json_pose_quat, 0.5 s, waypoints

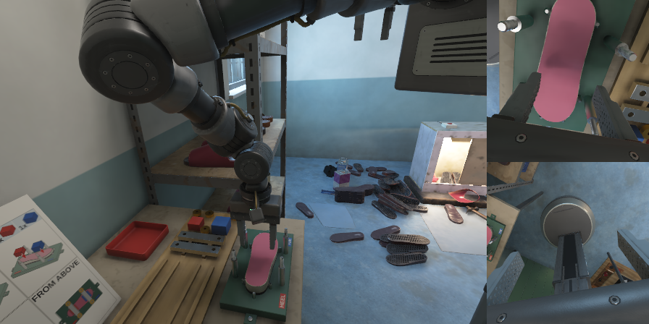R 376 -88 537, 0 0 -100, 0 -100 0, 110. L 262 398 87, 1 0 -100, 69 73 0, 61. Base. Camera -138 632 488, 82 -43 -38, -48 -87 -6
{"right": {"position": [0.376, -0.088, 0.537], "rotation": [0.000, 1.000, 0.000, 0.000], "gripper": 0.110}, "left": {"position": [0.262, 0.398, 0.087], "rotation": [0.004, 0.370, 0.929, 0.000], "gripper": 0.061}, "base": [0.000, 0.000, 0.000]}

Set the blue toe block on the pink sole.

{"right": {"position": [0.377, -0.088, 0.537]}, "left": {"position": [0.391, 0.413, 0.119], "rotation": [0.001, 0.365, 0.931, 0.002]}, "base": [0.000, 0.000, -0.001]}
